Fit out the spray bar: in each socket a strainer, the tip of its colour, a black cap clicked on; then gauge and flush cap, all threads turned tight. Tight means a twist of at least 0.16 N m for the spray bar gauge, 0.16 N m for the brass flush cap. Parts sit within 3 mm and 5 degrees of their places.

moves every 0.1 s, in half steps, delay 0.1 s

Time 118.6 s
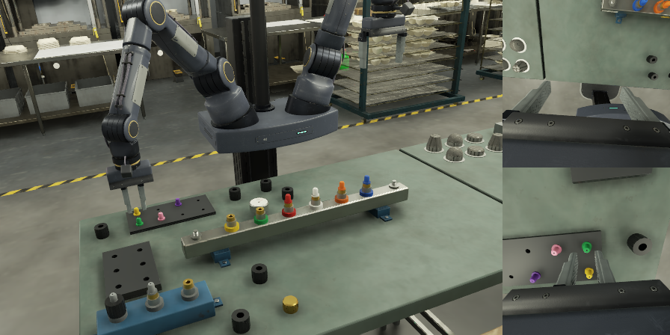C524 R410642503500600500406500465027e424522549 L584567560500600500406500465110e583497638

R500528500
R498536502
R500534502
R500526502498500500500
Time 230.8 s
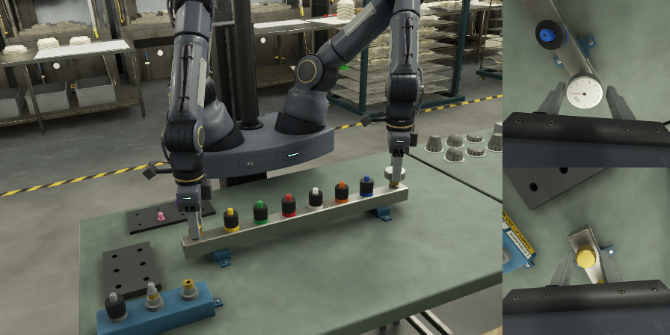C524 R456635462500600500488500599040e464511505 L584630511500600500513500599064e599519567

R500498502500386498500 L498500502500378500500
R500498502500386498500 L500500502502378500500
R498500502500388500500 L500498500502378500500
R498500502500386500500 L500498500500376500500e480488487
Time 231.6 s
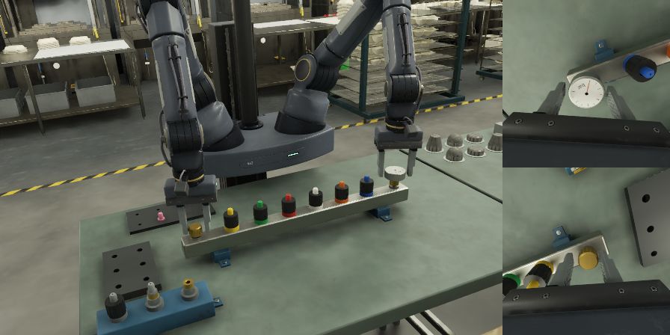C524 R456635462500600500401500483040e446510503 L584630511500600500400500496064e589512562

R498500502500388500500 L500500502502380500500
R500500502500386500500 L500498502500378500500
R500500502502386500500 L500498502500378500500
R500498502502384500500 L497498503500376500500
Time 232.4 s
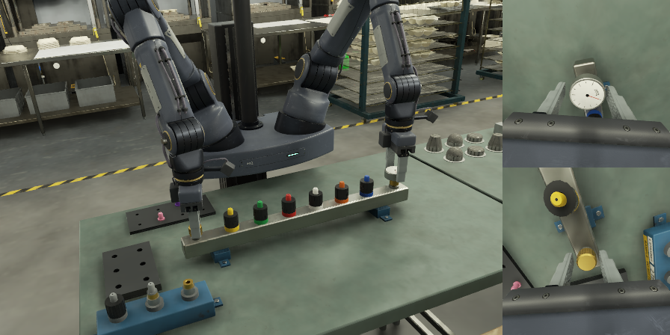C524 R456635462500600500512500401040e431513502 L584631511500600500508500400064e576507555

R500498502500400498500 L500498502500394500500
R500498502500420500478 L500498502500416500478
R500500502500454500500 L500500502500450500500
R500500502500482500500
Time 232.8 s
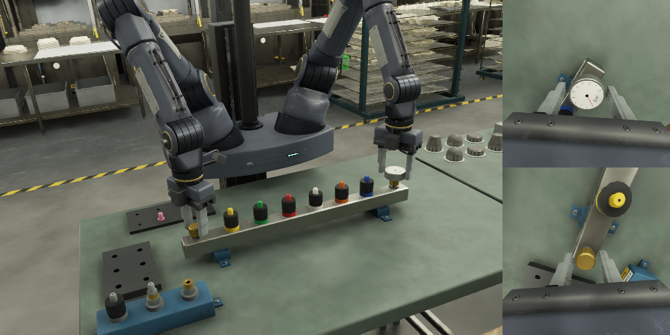C524 R456635462500600500576500435040e425515501 L584630511500600500577500436064e570506552

hold
hold
hold
hold
R502498500498522500500 L500498502500522500500
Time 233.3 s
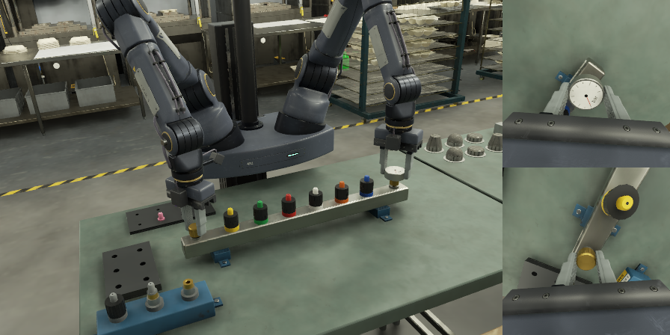C524 R455635462500600500579500438029e424516501 L584631511500600500579500439053e569506551

R502498500498550500500 L500498502500550500500
R502498500500582500500 L500498502500582500500
R502498500500606500500 L499498504500604500500
R502498502498616500500 L499498504500614500500
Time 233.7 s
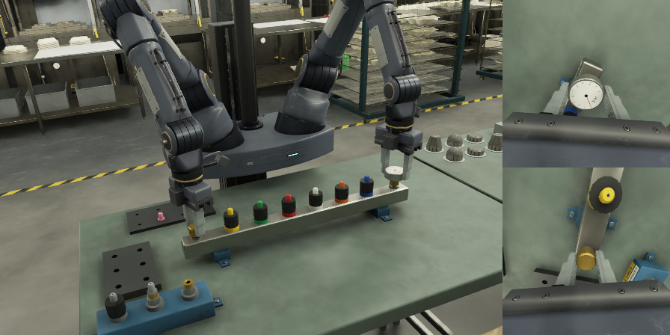C524 R455635462500600500556500417029e427515501 L584631511500600500556500417053e572507553

R502498502498622500500 L497498503500622500500
R502498502500620500500 L497498503500620500500e541510519
R502498502500620500500 L497498505500620500500
R502498502500622502500 L499498506500622502500
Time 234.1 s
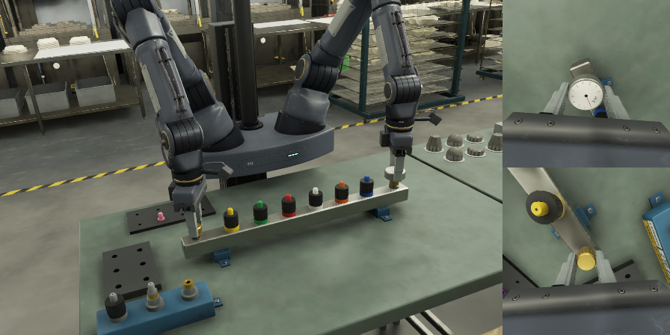C524 R455635462500600500477500403029e433513502 L584631510500600500478500403053e579508556

R502498502500620500500 L499498506500620502500
R503498505498620500500 L499498506500618500500
R503498505498620500500 L499498506500620502500
R503498505500620500500 L499498506500620502500
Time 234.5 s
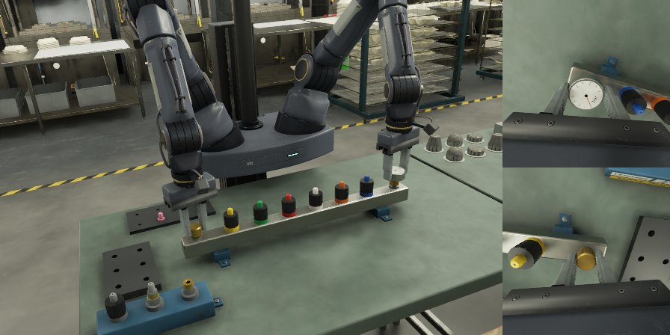C524 R455635462500600500411500455029e441511502 L584631510500600500411500453053e585511559

R503498505500622500500 L500498508500622502500
R503498505500620500500 L500498508500618502500
R505498505500618500500 L500498508500618500500
R505498505500620500500 L501498506500622500500
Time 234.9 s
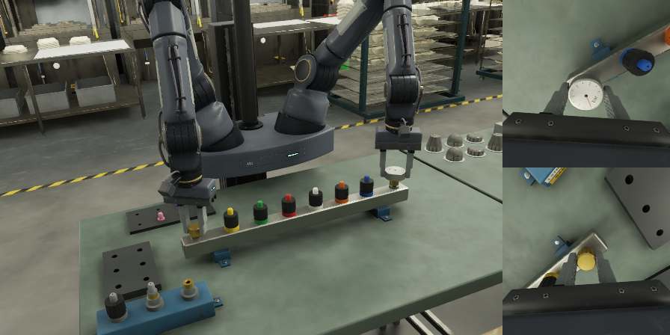C524 R455635462500600500404500526029e449510503 L584631510500600500403500525053e590513562

R505498505500620500500 L503498507500620502500
R505498503500620500500 L503498507500620500500
R505498503500620500500 L503498507500620500500e531522517
R507498504500620500500 L503498507500620500500
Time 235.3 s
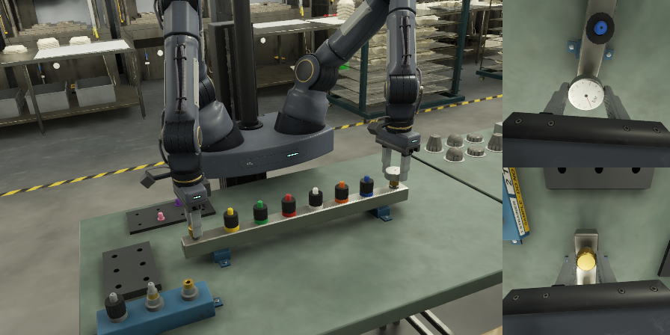C524 R455635462500600500467500594029e458510504 L583631510500600500466500594053e595516565

R507498504500622500500 L503498505500620500500
R507498504500618500500 L503498505500618500500
R508498502500618500500 L503498505498618500500
R508498502500620500500 L503498505498622500500
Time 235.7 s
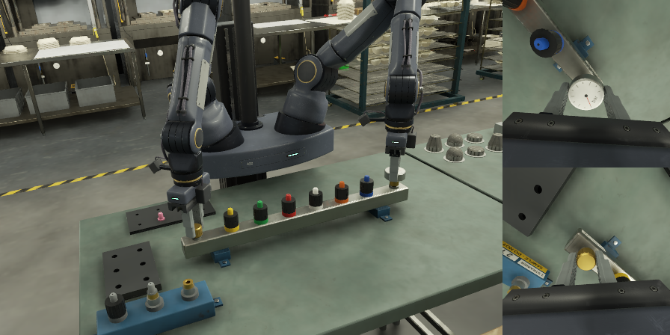C524 R455635462500600500549500587029e469512505 L583631511500600500547500588053e601520567

R508498502498620500500 L503498503498622500500
R506498501498606500500 L502498502498606500500
R506498501498584500500 L502498502500582500500
R506496501498548500500 L502498502500548502500e515516507
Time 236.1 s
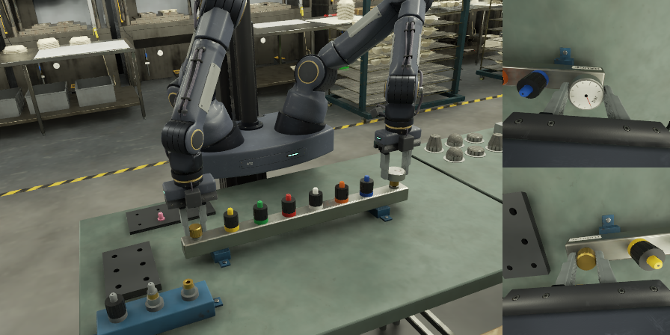C524 R455636462500600500597500524029e480516506 L584631511500600500597500526053e605524569

R506496499498520500500
L502498502500504502500
hold
hold
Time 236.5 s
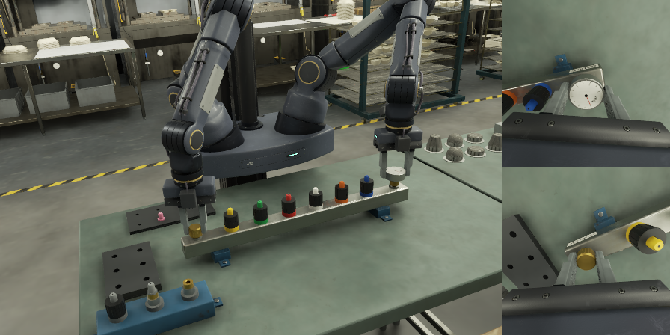C524 R455636462500600500600500502029e483518506 L584631511500600500600500504053e607526570

R500498502500500500500 L500500502500500500500
hold
hold
hold
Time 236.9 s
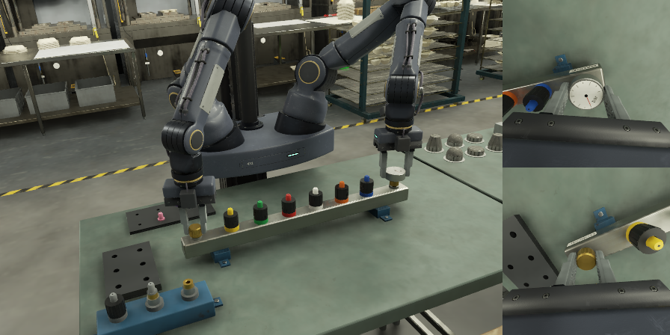C524 R455636462500600500600500502029e483518506 L584631511500600500600500503053e607526570

R500498502500500500500 L500498502500500500500
hold
hold
hold
hold
R500498502500500500511 L500498502500500500511
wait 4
R498500502
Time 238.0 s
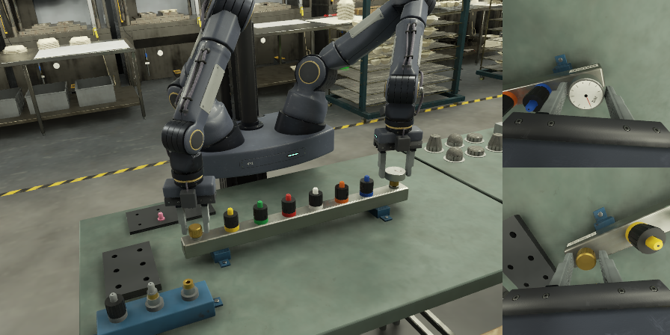C524 R455635462500600500600500502040e483518506 L584631511500600500600500503064e607526570

R498500502500486500500 L498498502500486500500
R502498500498462500500 L498498502500462502500
R504496501498434498500 L500498502500432500500
R502498500500410500500 L500498502500406500500
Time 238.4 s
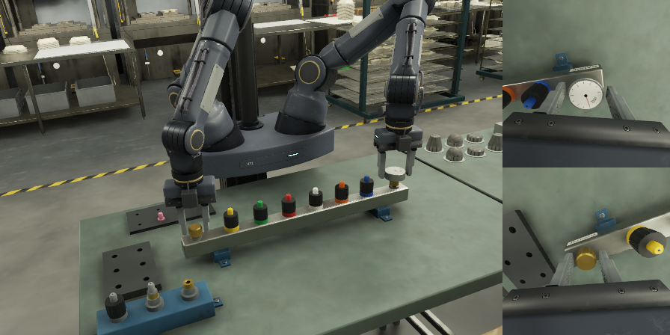C524 R455635462500600500599500513040e482517506 L584631511499600500599500515064e606525570

R498500502500392500500 L498498500500388500500
R498500502500386500500 L498498502500382500500
R498498502500386500500 L498498502500382500500
R500498502500388500500 L500498502500382500500e482484490
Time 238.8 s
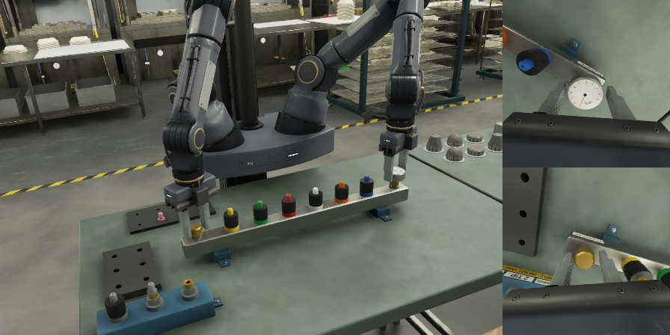C524 R456635462500600500566500575040e472513505 L584631511499600500563500578064e602521568

R500498502500388500500 L500500502500382500500
R500500502502384500500 L500500502502380500500
R498500502502384500500 L498498502502380500500
R498498502500384500500 L498498500500380500500
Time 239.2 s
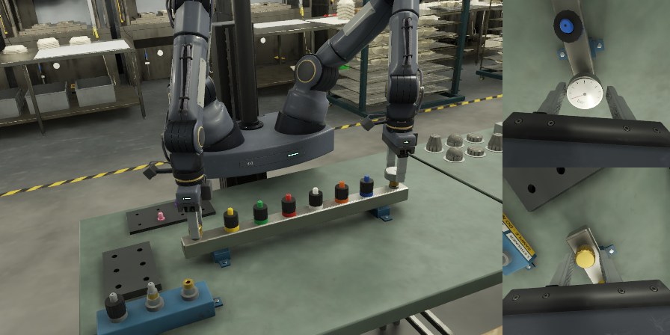C524 R456635462500600500492500600040e462511504 L584631511499600500485500599064e597517566

R500498502500388498500 L498498502500382500500
R500498502500386498500 L500498502502382500500
R498500502500384500500 L500498502502380500500
R498500502500386500500 L500498502500380500500e478490487
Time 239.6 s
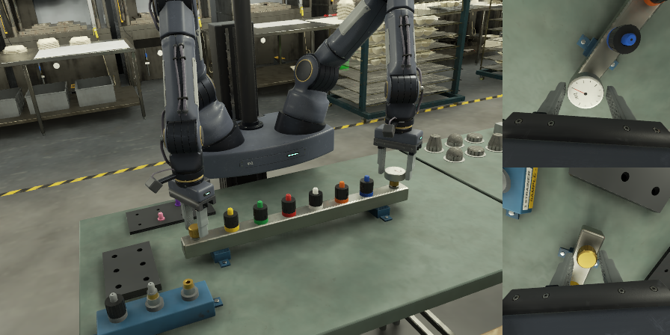C524 R456635462500600500422500562040e453510503 L584631511499600500416499555064e592514563

R500500502500388500500 L500498502500382500500
R500498502500388500500 L500498502500382500500
R500498502500386500500 L498500502502382500500
R500498502502386500500 L498500502502382500500
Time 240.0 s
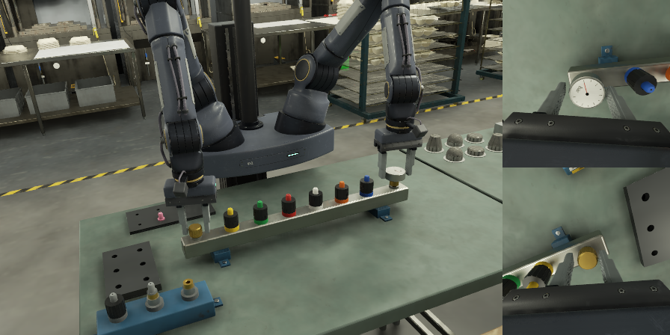C524 R456635462500600500401500485040e444510503 L584631511500600500404499473064e587511560

R500498502500384500500 L500500502500380500500
R500498502500386500500 L500498502500382500500
R500500502500384500500 L500498502500380500500
R500500502500384500500 L500498502500380500500
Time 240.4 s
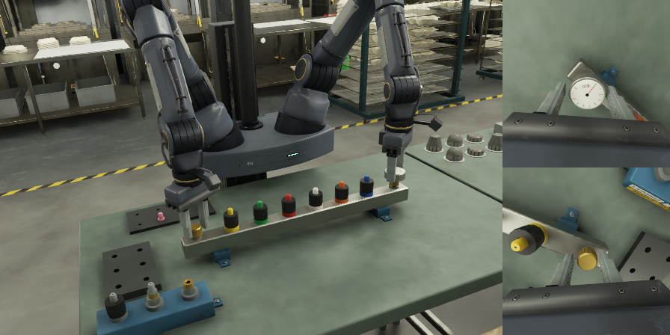C524 R456635462500600500442500418040e436512502 L584631511500600500455500411064e580509557

R500500502500386500500 L500498502500382500500e472496486
R500498502500388500500 L500498502500384500500
R500498502500396500500 L500500502500392500500
R500498502500412500500 L500500502500410500500
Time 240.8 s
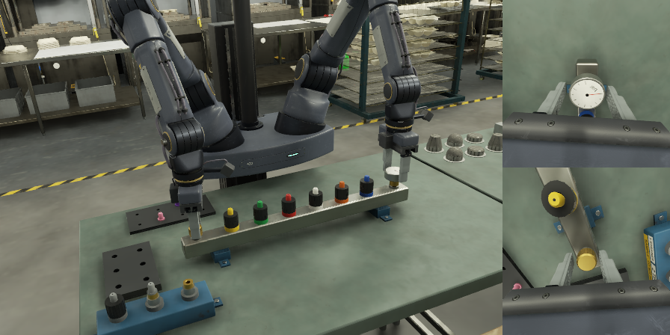C524 R456635462500600500520500402040e430514502 L584631511500600500537500407064e574507554

R500500502500440500478 L500500502500438500478
R500500502500472500500 L500498502500470500500
hold
R500498502500500500500
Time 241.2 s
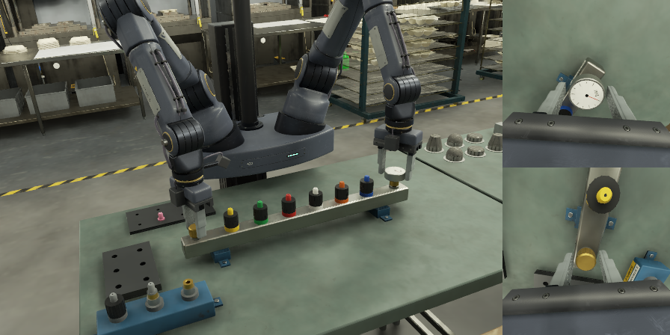C524 R456635462500600500561500421040e426515501 L584631511500600500576500435064e570507552

hold
hold
hold
hold
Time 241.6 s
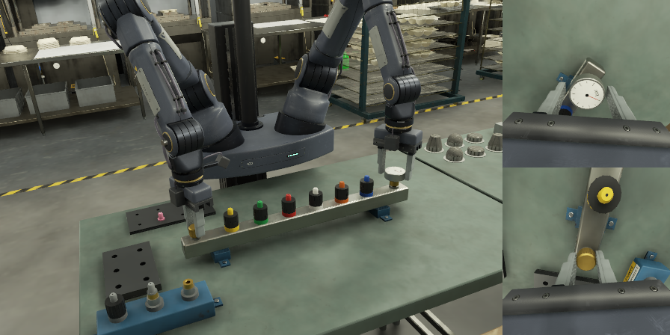C524 R455635462500600500561500421029e426515501 L584631511500600500576500434060e569507552

hold
hold
R502498502500512500500 L499500504500512500500
R502498502500538500500 L499500504500538500500
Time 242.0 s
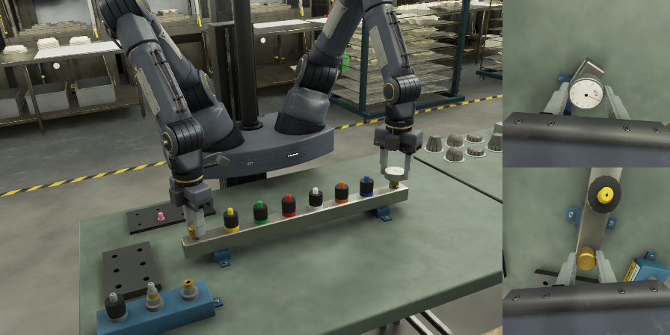C524 R455635462500600500561500421029e426515501 L584631511500600500575500434053e570507552

R502498502500568500500 L499500504500568500500
R502498502500594500500 L499500504500596500500
R502498502500612500500 L499500504500614500500
R502498502500618500500 L499500504500620500500
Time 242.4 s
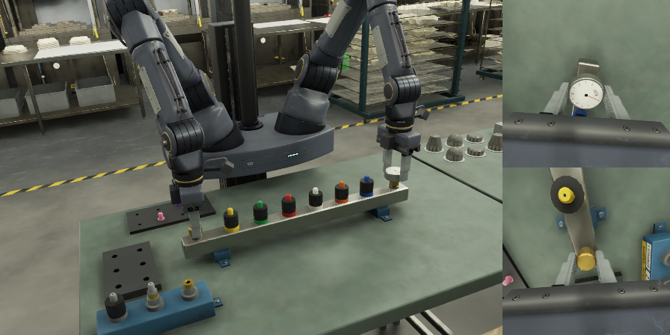C524 R456635462500600500523500403029e429514501 L584631510500600500542500409053e573507554

R502498502500620500500 L499500504500620500500
R501498504500622500500 L499500504500624500500e539512517
R501498504500620500500 L499500504500622500500
R501498504500620500500 L499500506498622500500
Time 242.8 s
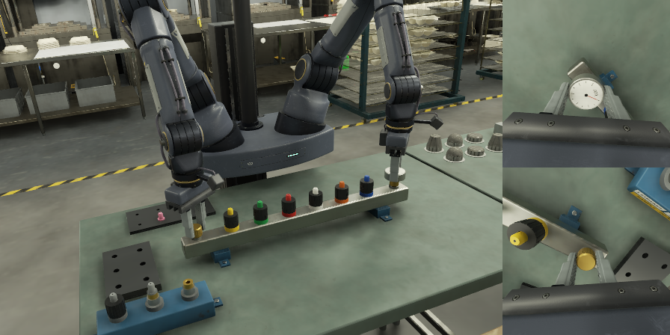C524 R455636462500600500433500425029e436512502 L584631510500600500450500414053e580509557

R501498504500620500500 L499500506498620500500
R501498504500618500500 L499500506500620500500
R503498505500620502500 L499500506500622500500
R503498505500620502500 L499500506500622500500
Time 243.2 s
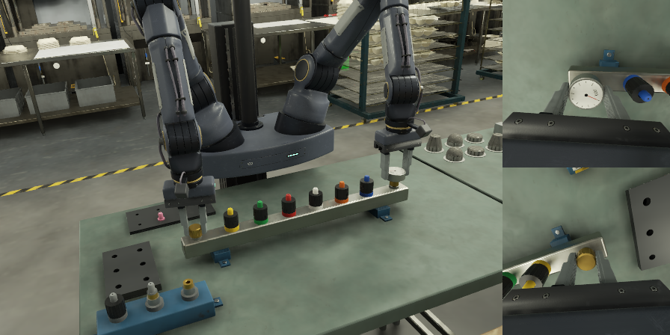C524 R455636462500600500400500500029e444511502 L584631510500600500402500480053e586511560

R503498505500622502500 L499500506500622500500
R503498505500622500500 L501500506500622500500
R505498505500620500500 L501500506500622500500e533520516
R505498505500622500500 L501500506500624500500
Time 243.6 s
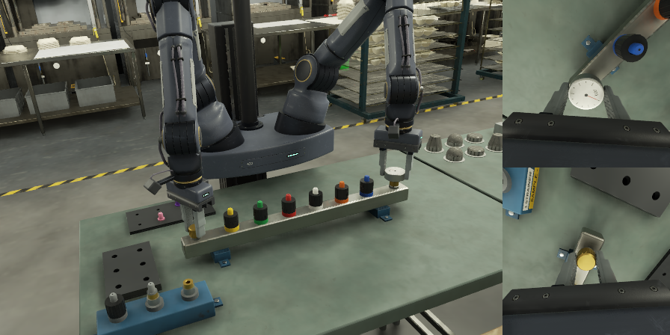C524 R455636462500600500435500576029e452510503 L584631510500600500420500560053e591514562

R505498505500620500500 L501500506500622500500
R505498503500618500500 L501500504500620500500
R505498503500620500500 L501500504500622502500
R505498503500622500500 L501500504500622502500
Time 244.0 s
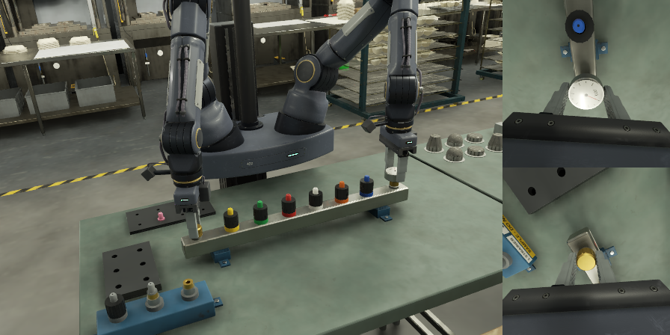C524 R455636462500600500513500599029e462511504 L584631510500600500493500600053e597518565

R505498503500622500500 L501500504498622500500
R506498501500618500500 L501500504498620500500
R506498501500618500500 L501500504500622502500
R506496501500618500500 L501500504500620502500e530528515
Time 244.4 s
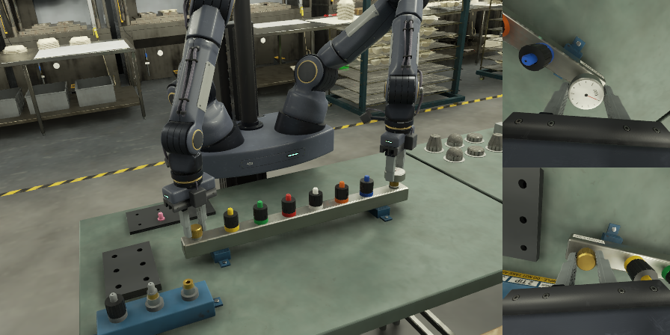C524 R455636462500600500584500555029e473514505 L584631510500600500571500570053e602521567

R506496501498610500500 L501500504498610502500
R506496501498590500500 L501500504500592502500
R504496501500562500500 L501500504500564502500
R504496501500530500500 L500500502500530502500
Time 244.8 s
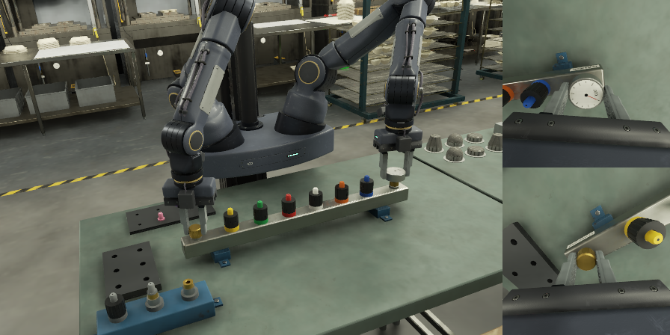C524 R455636462500600500599500487029e483518506 L584631511500600500600500506053e606526570

hold
hold
R500498502500500500500 L499500504500500502500
hold
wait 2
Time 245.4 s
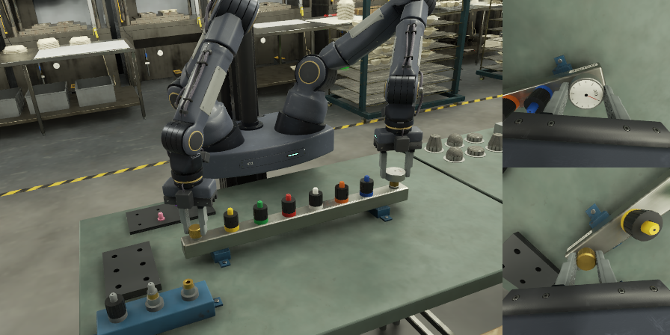C524 R455636462500600500597500478029e485519506 L584631511500600500600500498053e607526570

R500498502500500500500
hold
hold
hold
hold
R500498502500500500511 L500500502500500502511
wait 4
L500498502
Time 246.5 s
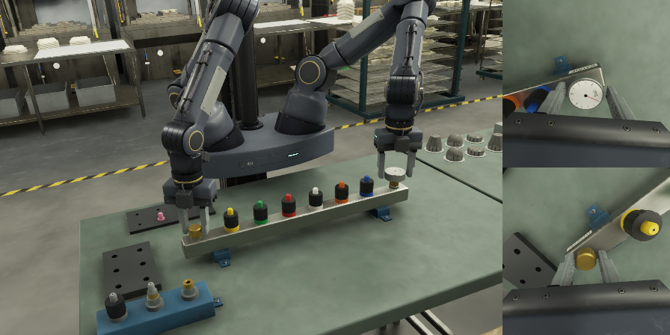C524 R455636462500600500597500478040e485519506 L584631511500600500600500498064e607527570

R500500502500484500500 L498498502500486500500
R502498500500460500500 L498498502500462500500
R502498500500432500500 L498498502500434500500
R500498500500408500500 L500498502500410500500
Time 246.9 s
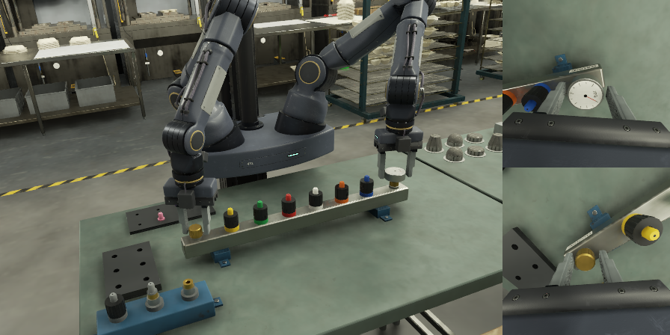C524 R455636463500600500599500485040e484519506 L584631511499600500600501505064e606526570

R500498502500392500500 L498498502500394500500
R498498502500388500500 L498498502500390500500
R498500502500388498500 L498498502502390500500
R498500502500386498500 L500498502502388500500
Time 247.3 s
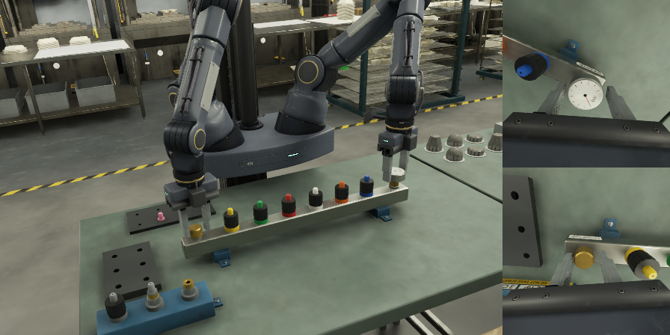C524 R456636462499600500582500558040e475514505 L584631511499600500570501571064e602522568

R500498502500386500500 L500498500500388500500e482486490
R500498502500384500500 L500498502500386500500
R500498502500386500500 L500498502502388500500
R498500500500388500500 L498498502502390500500
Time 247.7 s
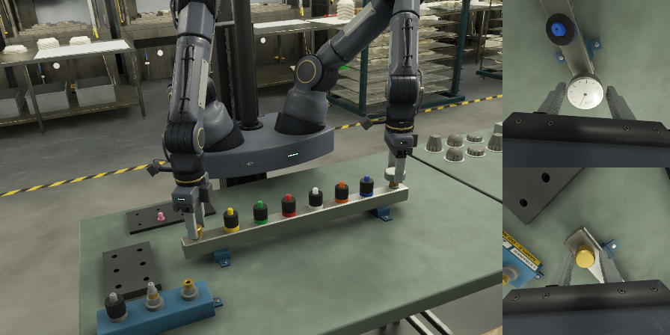C524 R456636462500600500513500599040e465511504 L584631511499600500497500600064e598518566

R498500502500388500500 L498498502500390498500
R498498502500386500500 L500498502500388498500
R500498502500386500500 L500498502500388500500
R500500502502386500500 L500500502500386502500
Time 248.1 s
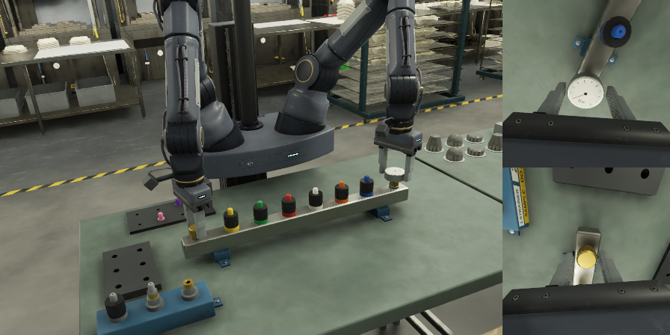C524 R456636462500600500438500579040e455510504 L584631511500600500428500569064e593515563

R500500502502396500500 L500500502500398500500e484492488
R500498502500416500500 L498498500502418500500
R500498502500444498478 L500498502502444500478
R500498502500474500500 L500498502500474500500
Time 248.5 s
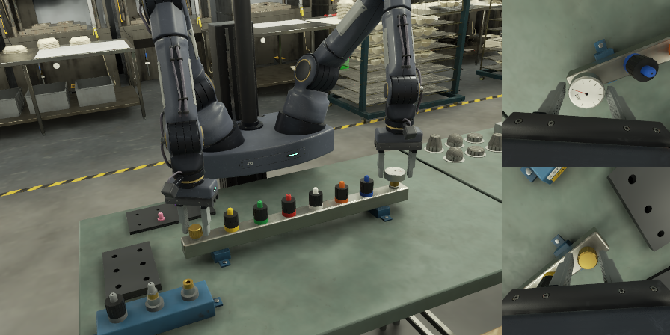C524 R456636462500600500402500518040e448510503 L584631511500600500400500505064e589513561

R498498502500494500500
hold
L500500502500500500500
hold
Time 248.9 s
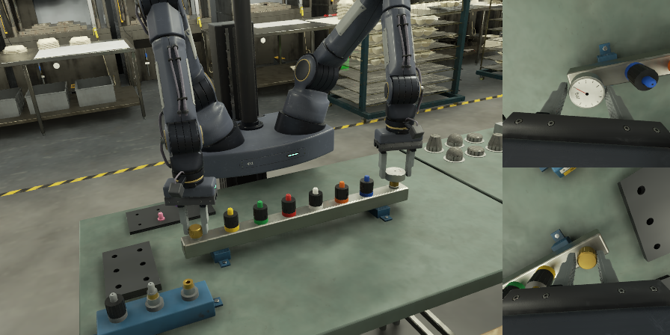C524 R455636462500600500400500506030e446510503 L584631511499600500400499494053e588512561

hold
hold
L500500502500512500500
L500500502500536500500
